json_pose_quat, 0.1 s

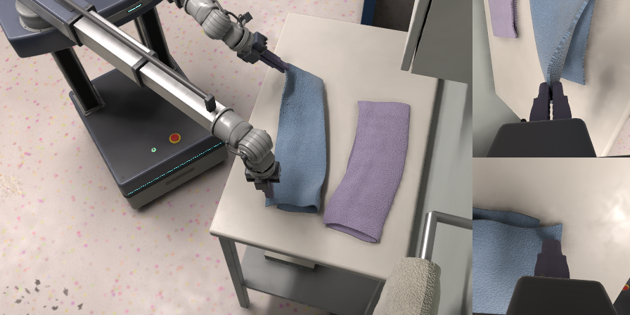R 874 103 837, 6 7 -100, -62 -78 -9, 0. L 594 331 905, 41 57 -71, -38 -60 -70, 3. Camera 1419 -190 2105, -47 19 -86, 51 86 -9
{"right": {"position": [0.874, 0.103, 0.837], "rotation": [0.043, -0.944, 0.327, -0.017], "gripper": 0.000}, "left": {"position": [0.594, 0.331, 0.905], "rotation": [0.360, -0.885, 0.267, -0.125], "gripper": 0.003}}

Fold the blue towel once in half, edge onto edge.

{"right": {"position": [0.875, 0.103, 0.834], "rotation": [0.043, -0.944, 0.327, -0.016]}, "left": {"position": [0.594, 0.331, 0.903], "gripper": 0.000}}
